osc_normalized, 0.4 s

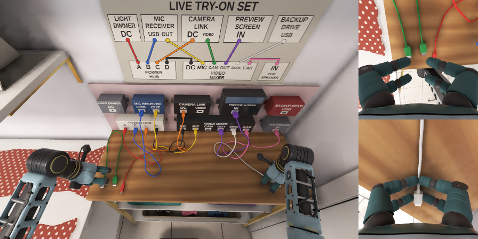R 373 -381 0, 0 -2 -100, 75 -66 1, 0, tips 19 -6 111, 19 8 112, -19 16 109, -19 -16 109. L 348 302 82, 17 -16 -97, -3 -99 16, 24, tips 19 21 110, 19 -20 109, -19 -20 109, -19 20 109. Base. Head 0 49. Camera 130 0 671, 66 0 -75, 0 -100 0

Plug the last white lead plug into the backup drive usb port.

[-0.122, -0.159, 0.246, -0.018, -0.048, 0.492, 1.00, 0.000, 0.063, -0.045, 0.000, -0.086, -0.076, 0.000, -0.091, -0.062, 0.000, 0.091, -0.062, 0.000, 0.000, 0.000, 0.000, 0.000, 0.000, 0.56, 0.000, 0.000, 0.000, 0.000, 0.000, 0.000, 0.000, 0.000, 0.000, 0.000, 0.000, 0.000, 0.000, 0.000, 0.000, 0.000, 0.000]
